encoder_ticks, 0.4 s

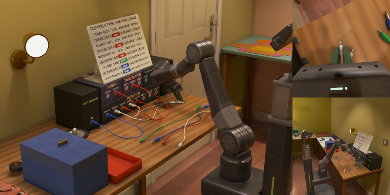R joints 12 41 73 -31 73 110, 562 -280 816, -18 -46 -87, -93 36 0, 13. Torso joints 242. Base. Camera -775 1728 1738, 58 -74 -35, -79 -62 -1
2190,2520,2883,1697,2878,3301,13,242,0,0,2048

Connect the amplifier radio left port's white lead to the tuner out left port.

2189,2522,2882,1693,2878,3308,0,242,0,0,2048
